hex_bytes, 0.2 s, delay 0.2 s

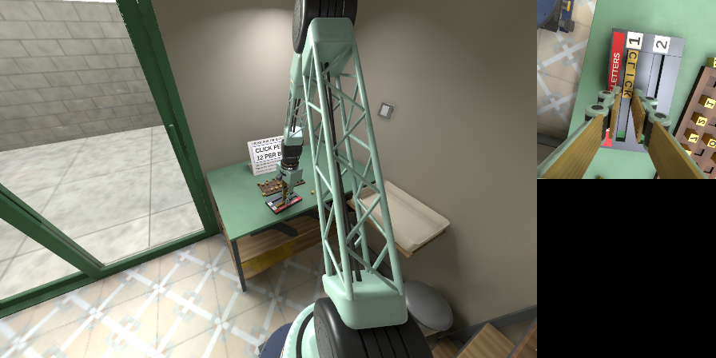R 105 759 730, 0 100 0, -57 0 82, 19. Base. Camera 804, 0 64 77, 100 0 0

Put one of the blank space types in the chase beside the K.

7237E77697FE7FE713E47800800800
